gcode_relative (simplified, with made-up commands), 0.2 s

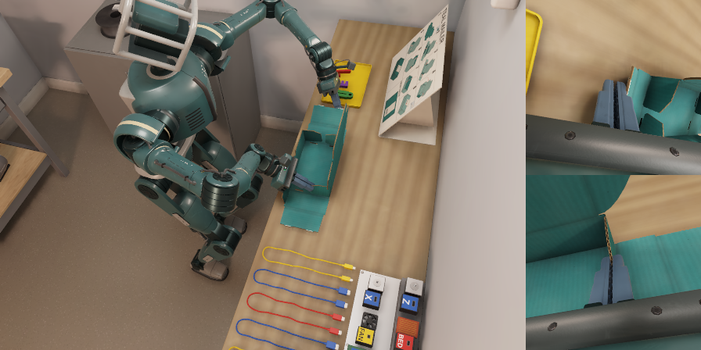R 494 -77 45, 85 4 -53, 4 -100 -1, 2. L 509 252 68, 43 -36 -83, 6 -90 43, 3. Base. Camera 703 -815 1198, -26 52 -81, 94 33 -9

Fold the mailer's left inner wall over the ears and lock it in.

T1 G91 G1 X-0.3 Y0.4 Z-0.7 A0.0 B0.0 C0.0 S0.0
T2 G91 G1 X0.3 Y-14.5 Z20.7 A2.5 B-0.9 C0.4 S26.2
